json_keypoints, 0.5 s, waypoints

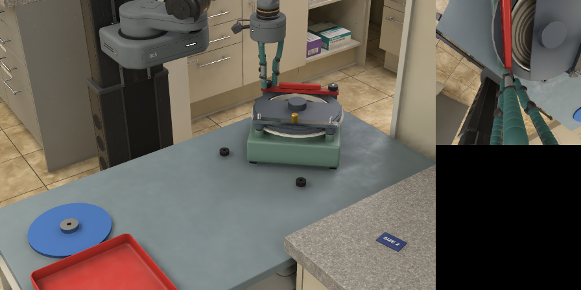R 383 226 149, 0 0 -100, 100 -6 0, 25. Base. Camera 1741 -803 993, -72 45 -53, 55 84 -3
{"arm": {"points": [382.8, 225.6, 269.0, 360.1, 227.0, 149.0, 405.3, 224.4, 149.0]}, "base": [0.0, 0.0, 0.000]}

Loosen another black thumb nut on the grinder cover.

{"arm": {"points": [382.4, 225.3, 269.6, 361.2, 202.6, 149.9, 402.4, 246.5, 149.4]}, "base": [0.0, -0.1, 0.000]}
